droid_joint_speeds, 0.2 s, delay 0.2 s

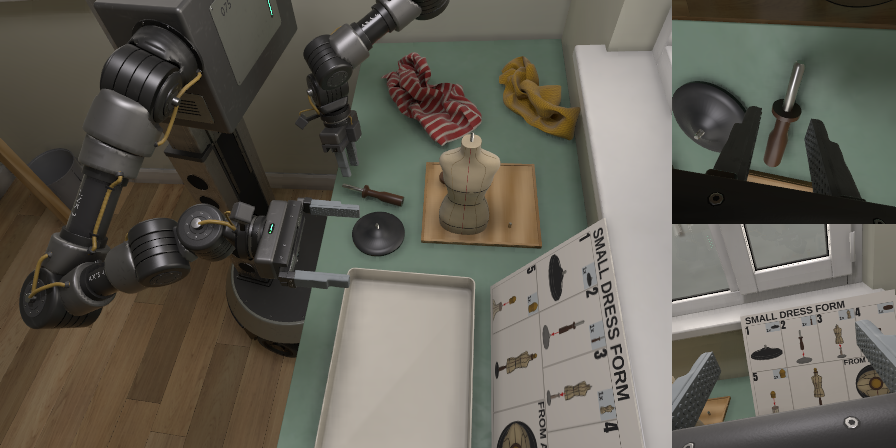R joints -26 54 35 144 -24 -27 -108, 461 -406 1161, 98 20 -7, 20 -98 4, 110. L joints 84 -11 -117 127 -71 -37 -137, 299 -24 871, 20 -22 -96, 6 97 -21, 37. Torso joints 788. Camera 657 -747 1745, -31 51 -80, 93 33 -14

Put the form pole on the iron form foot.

[0.01, 0.01, -0.01, 0.00, 0.00, -0.01, 0.00, 0.00, -0.23, 0.08, -0.10, -0.25, 0.13, -0.14, -0.35, 0.66, 0.000]
